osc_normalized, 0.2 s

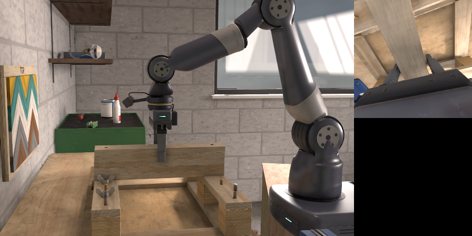R 505 -5 175, 0 0 -100, 0 -100 0, 69. Base. Camera 634 1034 403, -16 -98 -13, -99 17 1

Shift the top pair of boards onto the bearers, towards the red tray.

[0.000, 0.005, 0.026, 0.000, 0.000, 0.000, -0.25, 0.000, 0.000, 0.000]
